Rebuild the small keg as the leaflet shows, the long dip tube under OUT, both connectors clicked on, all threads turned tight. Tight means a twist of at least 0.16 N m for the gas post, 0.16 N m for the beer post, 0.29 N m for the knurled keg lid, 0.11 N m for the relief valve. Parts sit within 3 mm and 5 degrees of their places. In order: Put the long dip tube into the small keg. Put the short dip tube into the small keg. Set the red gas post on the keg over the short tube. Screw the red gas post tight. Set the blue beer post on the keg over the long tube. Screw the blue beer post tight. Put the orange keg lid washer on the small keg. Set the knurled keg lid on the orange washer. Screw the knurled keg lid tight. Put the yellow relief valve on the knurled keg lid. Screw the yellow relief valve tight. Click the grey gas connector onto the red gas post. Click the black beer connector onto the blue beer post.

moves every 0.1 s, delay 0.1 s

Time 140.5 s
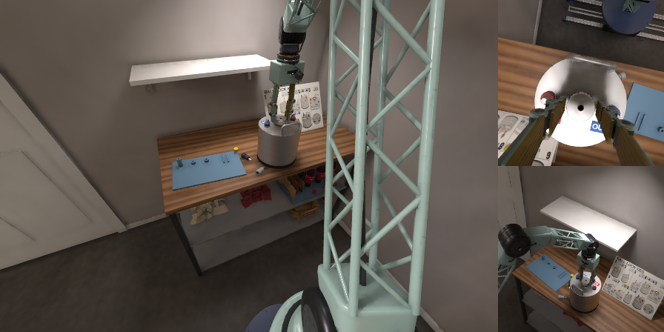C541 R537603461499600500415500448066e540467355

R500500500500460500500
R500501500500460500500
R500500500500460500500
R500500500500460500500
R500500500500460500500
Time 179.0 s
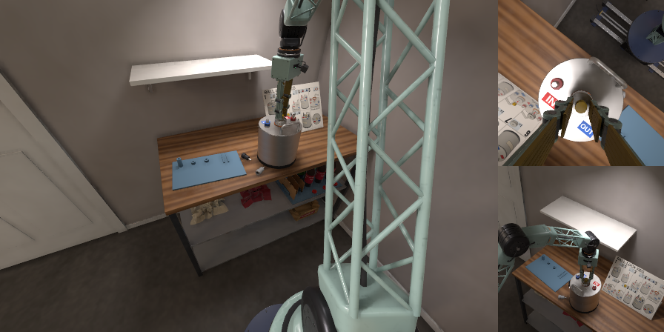C541 R537598461500600500446500416035e540466353

R500500500500460501500
R500500500500459501500
R501500500501459500500
R500500500501460500500
R500500500500460500500
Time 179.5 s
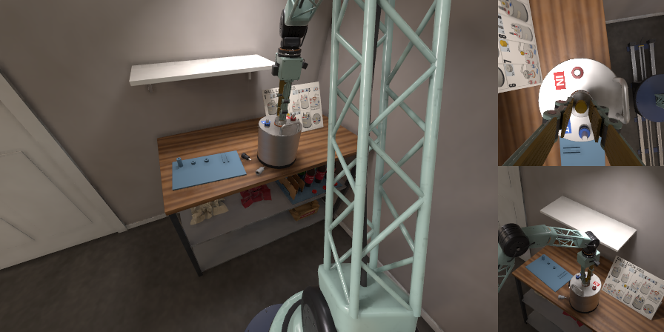C541 R537598461500600500519500402035e540466353

R500500500500460500500
R500500500500460500500
R500500500500460500500
R500500500500460500500
R500500500500460500500
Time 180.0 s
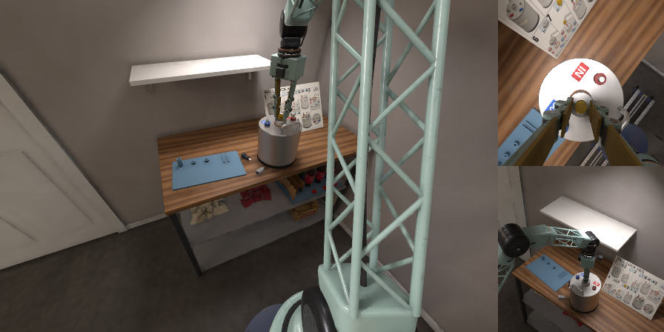C541 R537598461500600500582500442035e540466353

R500500500501468500487
R500501500500484500500
R500499499500496500500
hold
hold
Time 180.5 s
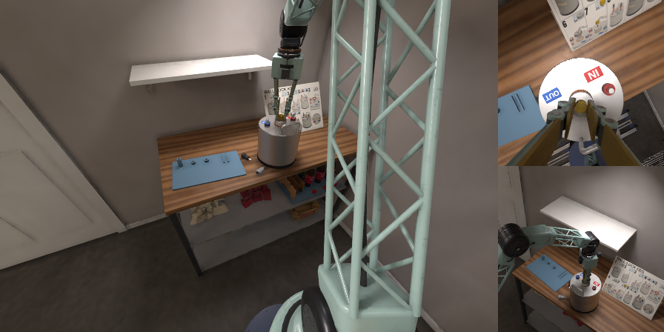C541 R537598461500600500597500476025e540466353

hold
R500500500500500500495
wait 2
R500500500500517500500
R500500500500534500500
R500500500500541500500
R500500500500540500500
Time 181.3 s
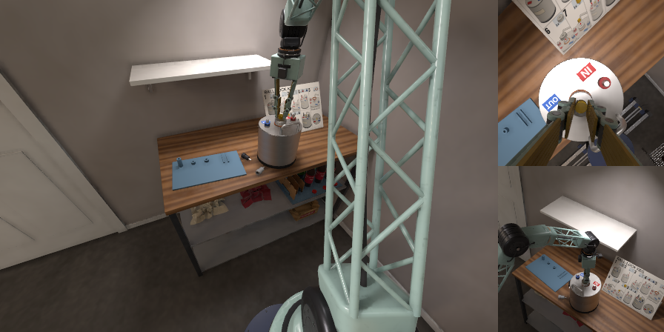C541 R537598461500600500580500440025e540466353

R500500500500540500500
R501500500500540500500
R501500500500540500500
R500500500500540500500
R500500500500540500500
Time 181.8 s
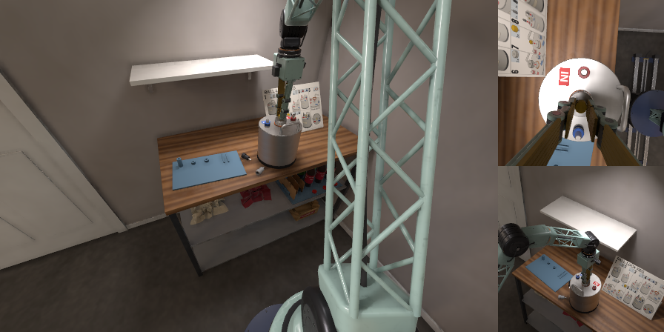C541 R537598461500600500524500403025e540466353

R500500500500541500500
R501500500500541500500
R501500500500540500500
R501500500500540500500
R500500500500540500500
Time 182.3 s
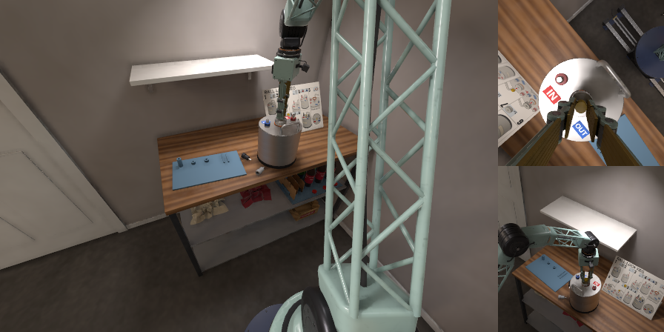C541 R537598461500600500450500413025e540466353

R500500500500540500500
R500500500500540500500
R501499500500540500500
R501499500500541500500
R501499500500541500500
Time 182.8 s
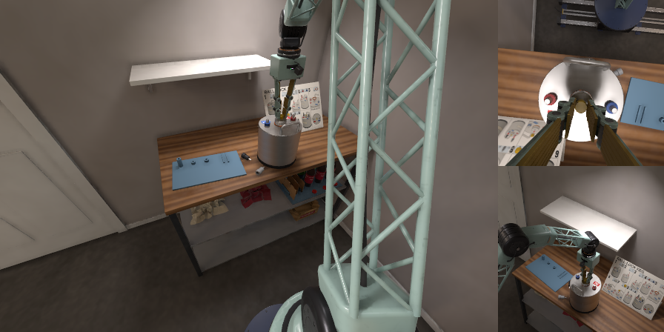C541 R537598461500600500404500471025e540466353

R500499500500540500500
R500499500500540500500
R500499500500540501500
R501499500500540501500
R500499500500540500500
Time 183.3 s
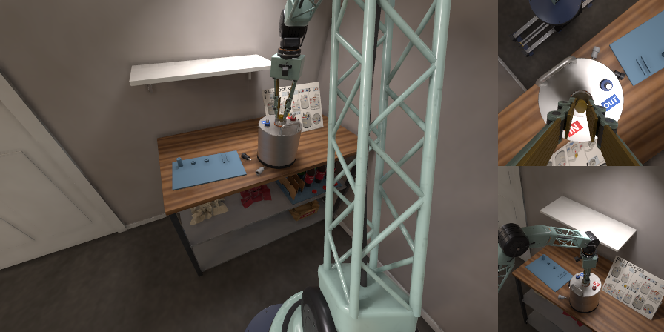C541 R537598461500600500411500546025e540466353

R500499500500540500500
R500499500500541500500
R500499500500541500500
R500499500500540500500
R500499500500540500500
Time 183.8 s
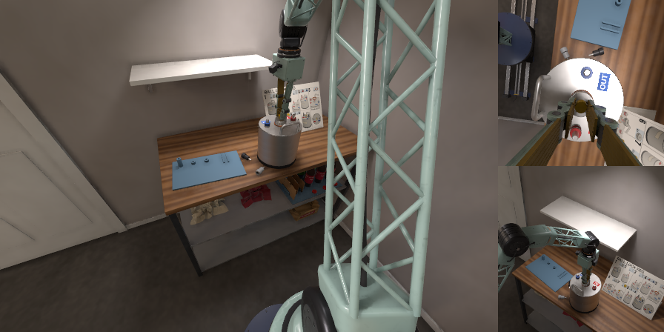C541 R537598461500600500467500595025e540466353

R500499500500540500500
R500499500500540500500
R500499500500540501500
R500499500500540501500
R500499500500540500500
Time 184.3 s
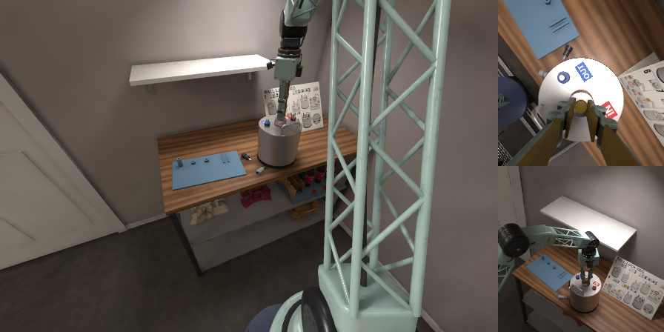C541 R537598461500600500541500591025e540466353

R500499500500540500500
R500499500500541500500
R500499500500541500500
R500499500500535500500
R500499500500520500500
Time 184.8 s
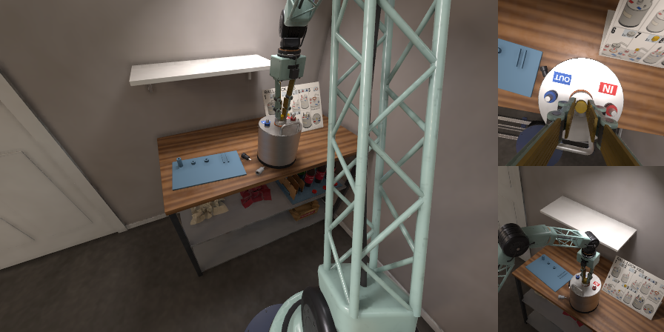C541 R537598461500600500593500538025e540466353

R500500500500506500510
hold
hold
hold
R500500500500495500500
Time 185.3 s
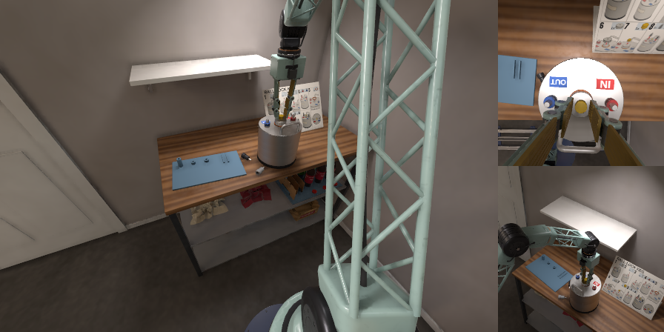C541 R537598461500600500596500528035e540466353

R500500500500480500500
R500500500500466500500
R500500500500460500500
R500500500500459500500
R500500500500459500500
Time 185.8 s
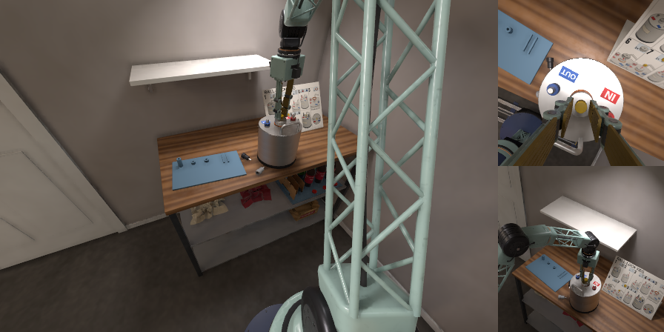C541 R537598461500600500571500571035e540466353

R500500500500460500500
R500500500500460500500
R500500500500460500500
R500500500500460500500
R500500500500460500500
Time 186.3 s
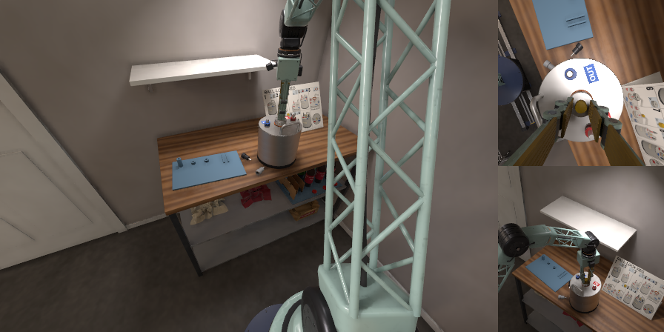C541 R537598461500600500502500600035e540466353

R500500500500460500500
R500500500500460500500
R500500500500459500500
R500500500500459500500
R501500500500460500500
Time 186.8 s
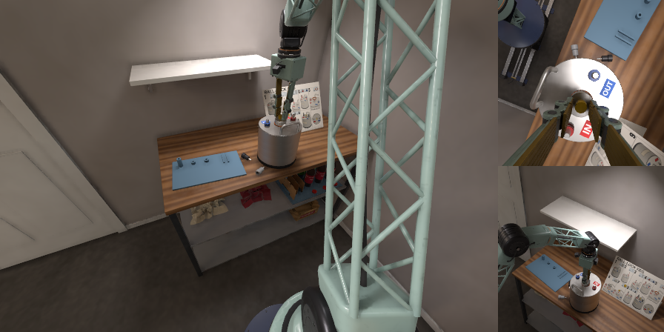C541 R537598461500600500432500574035e540466353

R501500500500460500500
R500500500500460500500
R499500500500460500500
R500500500500460500500
R500500500500460500500
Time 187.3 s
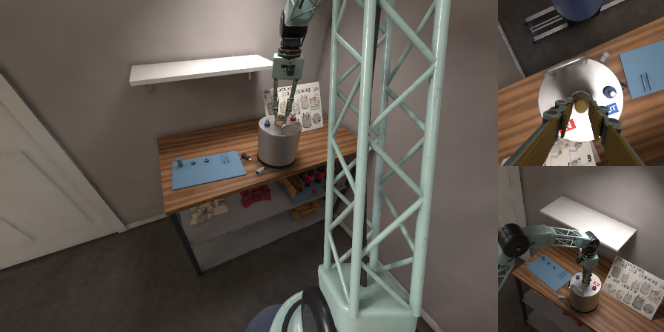C541 R537598461499600500400499507035e540466353

R500500500500460500500
R500500500501460500500
R500500500501460500500
R500500500500460500500
R500501500500460499500
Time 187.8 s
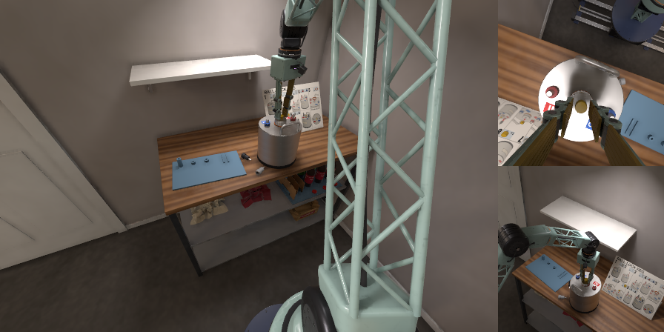C541 R537598461499600500423500436035e540466353

R500500500500459500500
R500499500500460500500
R501500500500460500500
R500501500500460500500
R500500500500460500500
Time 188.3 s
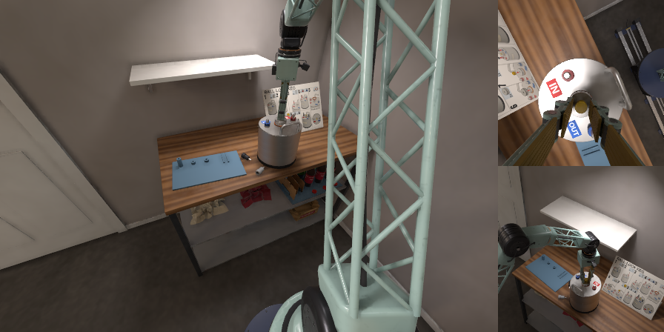C541 R537598461500600500496500400035e540466353

R499500500500460500500
R500500500501460500500
R500500500501460500500
R500500500500460500500
R500500500500460500500
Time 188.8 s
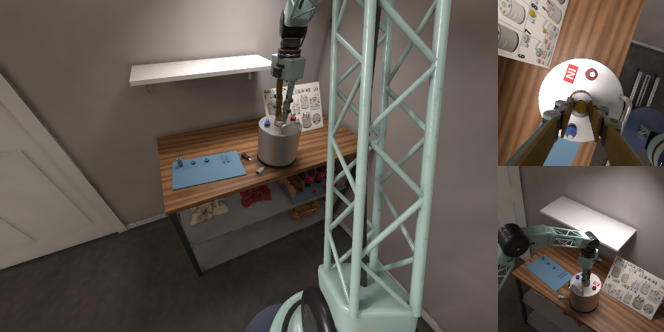C541 R537598461500600500560500420035e540466353

R500500500500459500500
R500500499500460500500
R500500500500468500487
R500500500500483500500
hold
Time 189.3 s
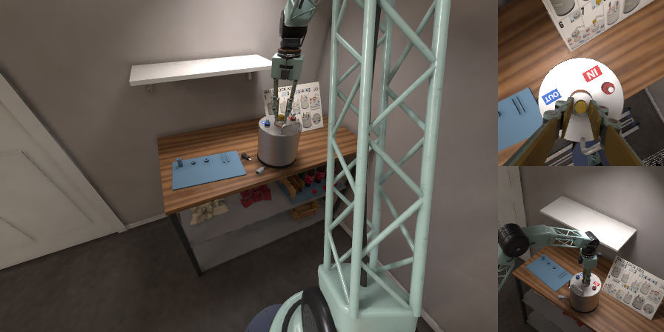C541 R537598461500600500597500475028e540466353

hold
hold
R500500500500501500495
hold
hold
R500500500500517500500
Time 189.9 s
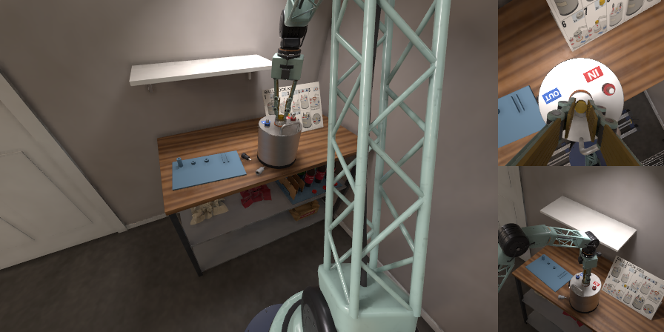C541 R537598461500600500597500476025e540466353

R500500500500534500500
R500500500500540500500
R500500500500540500500
R500500500500540500500
R500500500500540500500
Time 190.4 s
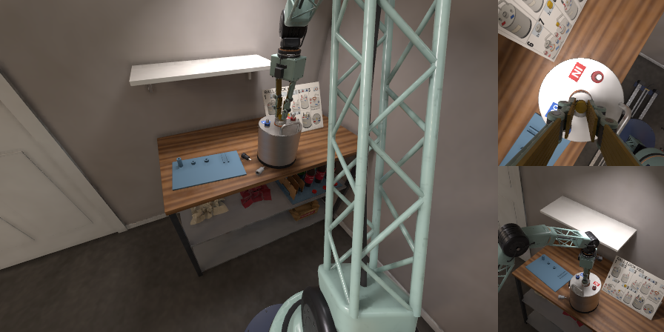C541 R537598461500600500564500423025e540466353

R500500500500541500500
R500500500500541500500
R500500500500540500500
R500500500500540500500
R500500500500540500500
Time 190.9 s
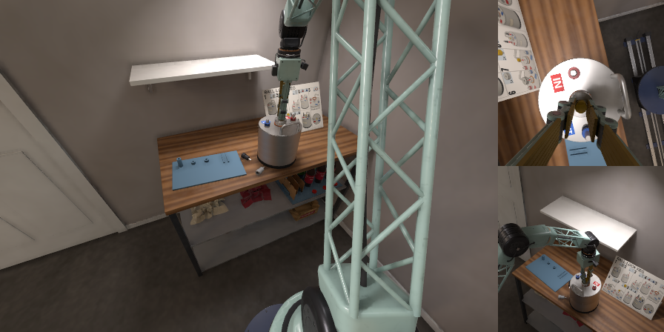C541 R537598461500600500486500401025e540466353

R500500500500540500500
R500500500500541501500
R500500500500541501500
R500500500500540500500
R500500500499540500500
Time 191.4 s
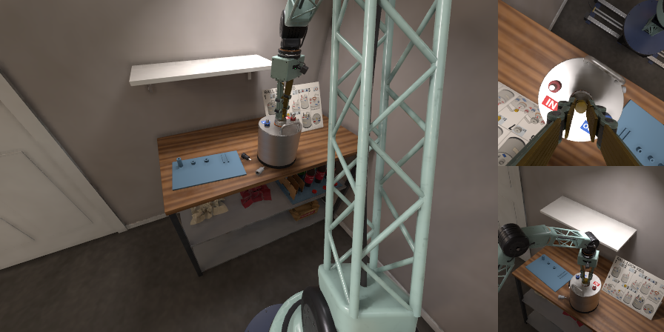C541 R537598461500600500421500438025e540466353

R500499500499540500500
R500499500500540500500
R500499500500540500500
R500499500500540500500
R500499500500541500500
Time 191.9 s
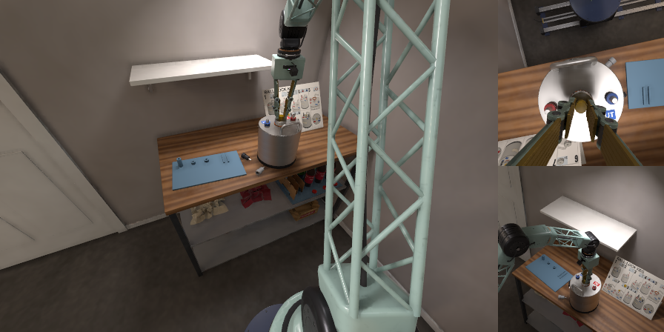C541 R537598461500600500400500502025e540466353

R500499500500541500500
R500499500500540500500
R500499500500540500500
R500499500500540500500
R500499500500540500500
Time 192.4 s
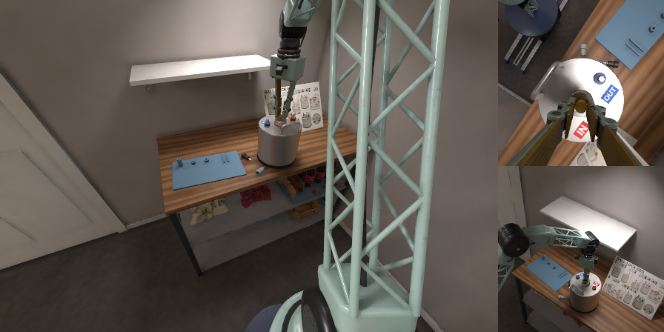C541 R537598461500600500429500570025e540466353

R500499500500540500500
R500499500500540500500
R500499500500541500500
R500499500500541500500
R500499500500540500500
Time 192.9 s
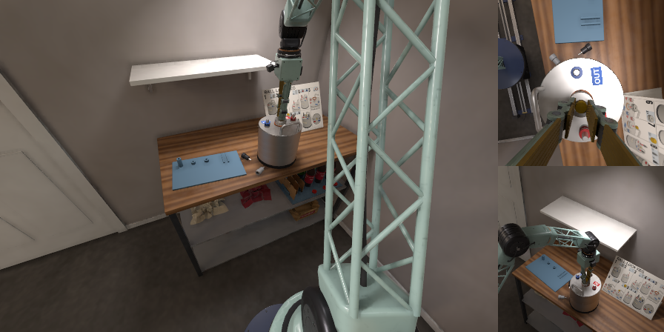C541 R537598461500600500497500600025e540466353

R500499500500540500500
R500499500500540500500
R500499500500540500500
R500499500500540500500
R500499500500540500500
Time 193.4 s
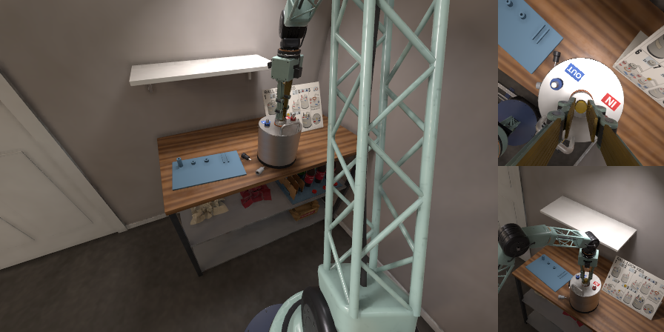C541 R537598461500600500567500574025e540466353

R500499500500541500500
R500499500500536500500
R500499500500520500500
R500500500500506500510
hold
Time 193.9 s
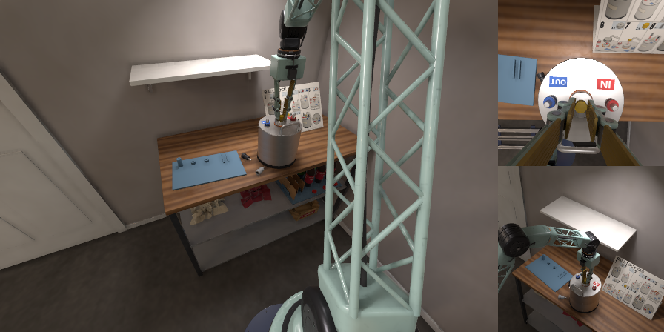C541 R537598461500600500596500527025e540466353

hold
hold
hold
hold
R500500500500495500500
R500500500500480500500
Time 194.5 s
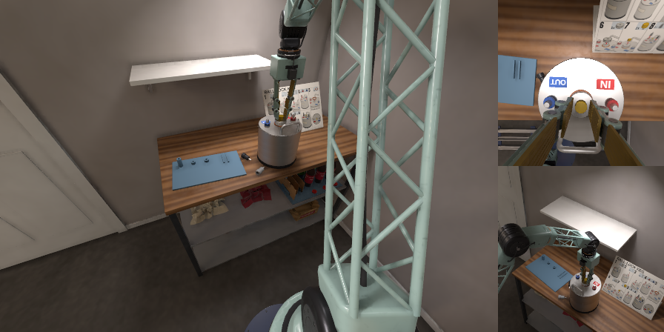C541 R537598461500600500596500527035e540466353

R500500500500466500500
R500500500500460500500
R500500500500460500500
R500500500500460500500
R500500500500460500500
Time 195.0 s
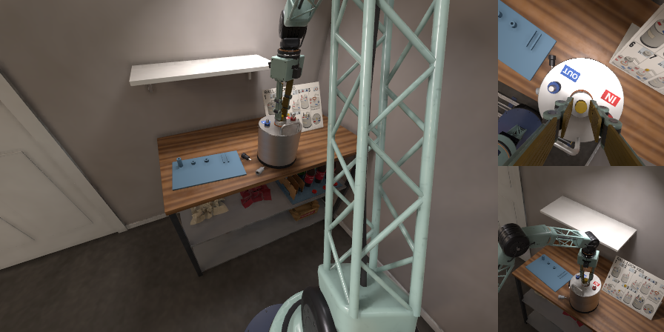C541 R537598461500600500566500575035e540466353

R500500500500460500500
R500500500500460500500
R500500500500460500500
R501500500500460500500
R501500500500461500500
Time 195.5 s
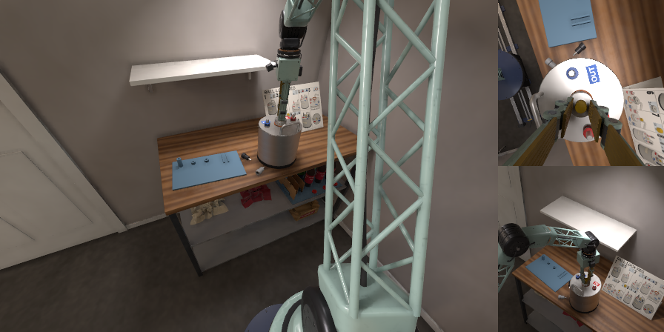C541 R537598461500600500496500600035e539466353

R500500500500461500500
R499500500500460500500
R500500500500460500500
R500500500500461500500
R500500500500461500500
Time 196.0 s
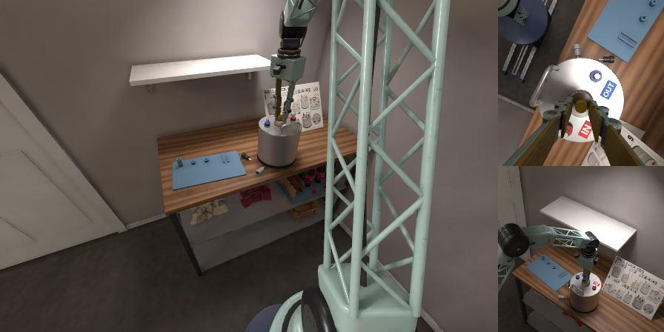C541 R537598461500600500429500570035e540466353

R500500500500468500483
R500500500500483500500
hold
hold
hold
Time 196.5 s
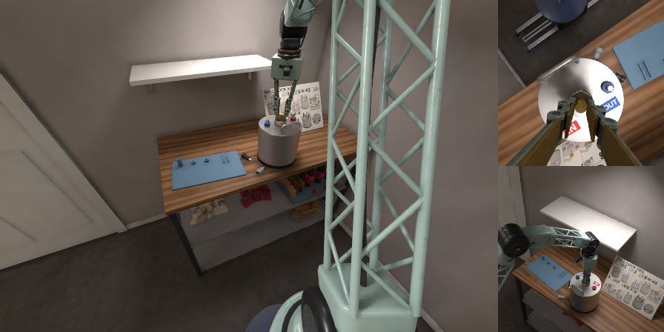C541 R537598461500600500405500532025e540466353

hold
R500500500500517500490
R500500500500534500500
R500500500500540500500
R500500500500540500500
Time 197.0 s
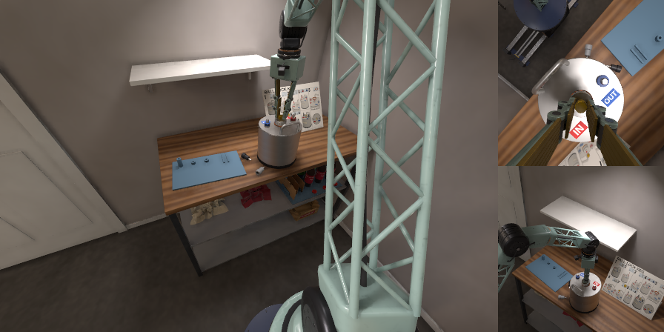C541 R537598461500600500421500561024e540466353

R500500500500540500500
R500500500500540500500
R500500500500540500500
R500500500500539500500
R500500500500539500500
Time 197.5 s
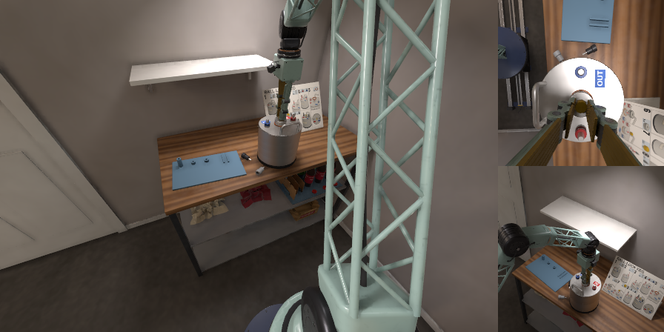C541 R537598461500600500484500599024e540466353

R500500500500539501500
R500500500500536500500
R500500500500534500500
R500500500500534500500
R501500500500535501500
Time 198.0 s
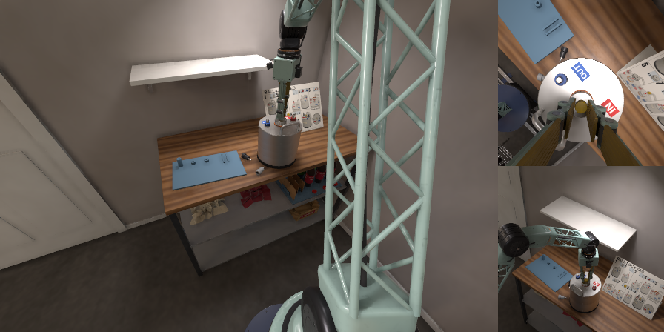C541 R537598461500600500549500587025e540466353

R500500500500534501500
R500500500500528500500
R500500501500515500500
hold
hold
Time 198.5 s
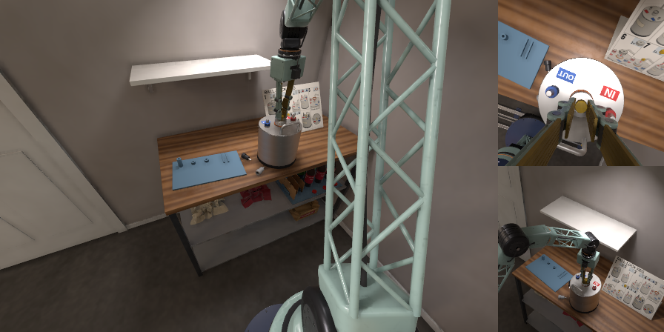C541 R537599461499600500582500558024e540466353

R500500500500501500514
hold
hold
hold
R500499500
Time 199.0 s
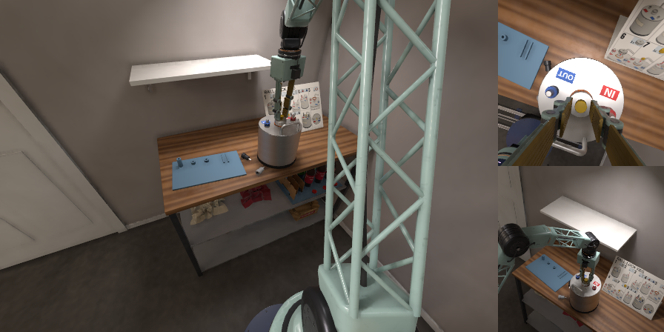C541 R537598461499600500582500557039e540466353

hold
R500496500500499500500
R500491499500498500500
R500485498500495500507
R500482495500489499500
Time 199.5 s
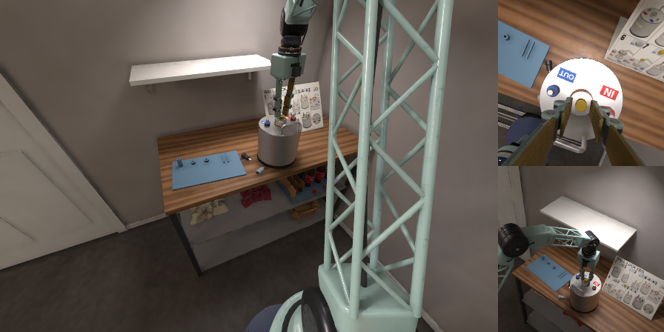C541 R537596461499600500581500559039e540465352

R501481493500481499500
R501482489500475500500
R501484487500472500500
R499485485500471499500
R498487483500470499500
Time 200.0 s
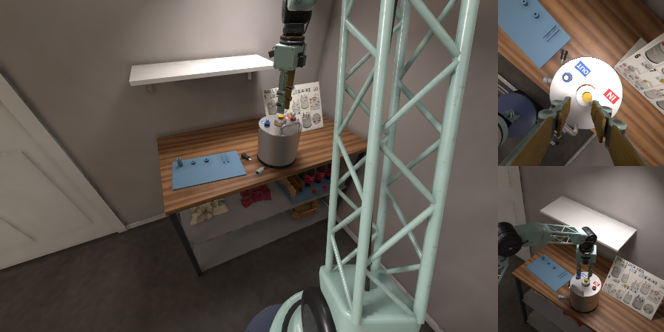C541 R538586456500600501550499587046e540461345

R498490483500470499500
R498492482500470499500
R496495481499470499500
R495497481499471499500
R494501482499471499500
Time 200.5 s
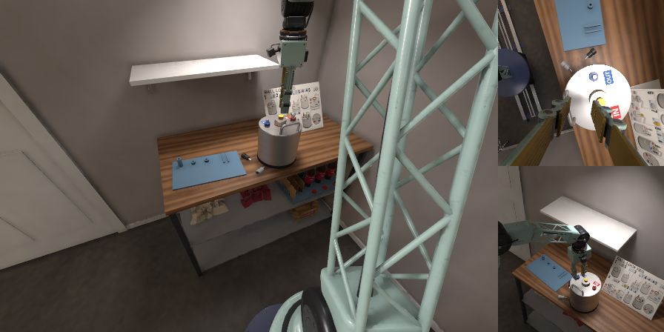C541 R536582446501600503495497600046e539455335

R494503482499472499500
R493506482499472499500
R493508483500472499500
R493510485500471499500
R492511485499471499500
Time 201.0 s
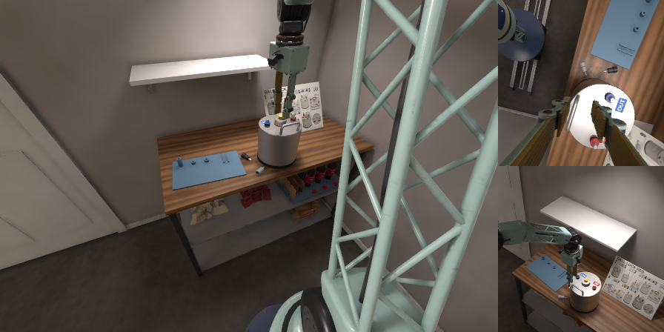C541 R533585436502600504445498583046e538452327

R492513486499470499500
R492513487499470499500
R492514488499471498500
R492516489500471498500
R492516489500471499500
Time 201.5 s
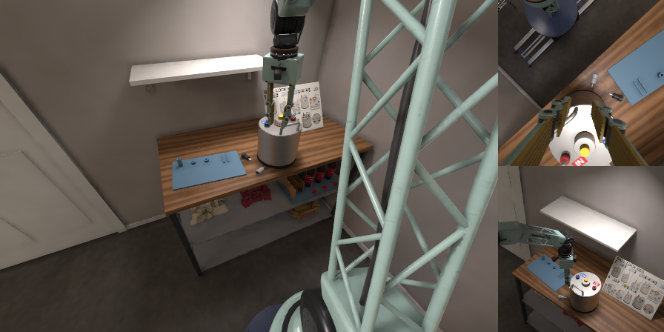C541 R528592429503600504409501541046e536450323

R493516491499471499500
R492517492499471498500
R492517492499471498500
R493517492500470499500
R493518494500470499500
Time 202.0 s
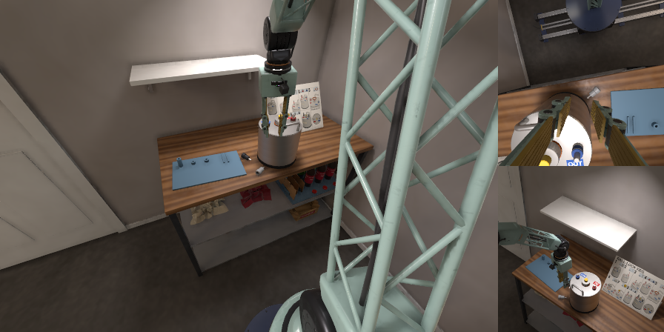C541 R524601425504600505401505486046e534451323

R493518494500471498500
R492519495499471498500
R493518495499470498500
R493519496499470498500
R493519496499471498500
